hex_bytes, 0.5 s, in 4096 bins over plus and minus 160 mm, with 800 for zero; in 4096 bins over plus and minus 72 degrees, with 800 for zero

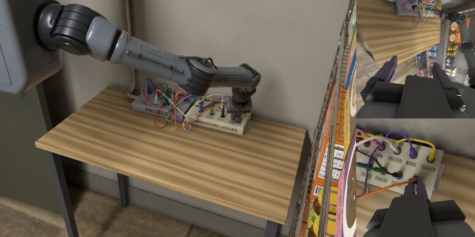R 236 782 1225, -2 87 50, 100 0 2, 12. L -492 471 1290, 68 68 -26, 48 -69 -55, 94. Base. Camera 844, 0 54 84, 100 0 0

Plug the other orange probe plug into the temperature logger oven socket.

7FB8007F7800800800BA4800800800800800800000800800800
